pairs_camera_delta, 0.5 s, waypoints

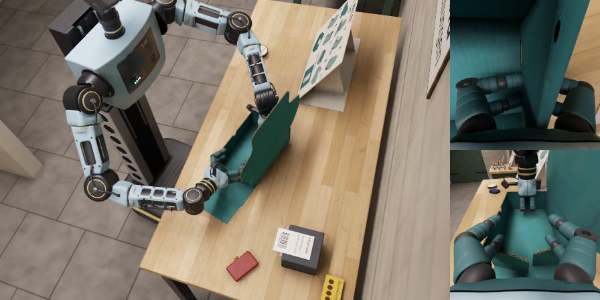R 30 35 1433, 59 -59 56, 81 45 -38, 70, tips 19 -43 129, 19 43 129, -19 43 130, -19 -43 129. L 179 -75 1597, 18 44 88, 55 -79 28, 3, tips 19 12 106, 19 -8 102, -19 -8 102, -19 11 104. Base. Camera 2119, -10 -54 -84

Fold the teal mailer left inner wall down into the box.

R: position x=+2 y=+4 z=+5 rotation rx=+0.0 ry=+0.2 rz=-0.2 grip=-1 index index_x=+0 index_y=+0 index_z=+0 middle middle_x=+0 middle_y=-1 middle_z=+0 ring ring_x=+0 ring_y=-2 ring_z=+0 | L: position x=+0 y=+2 z=-1 rotation rx=-7.4 ry=-4.6 rz=+4.4 grip=-3 thumb thumb_x=+0 thumb_y=-4 thumb_z=-1 index index_x=+0 index_y=+2 index_z=+2 middle middle_x=+0 middle_y=+3 middle_z=+1 ring ring_x=+0 ring_y=-7 ring_z=-1 | base forward=+0 left=+0 turn_left=+0.0
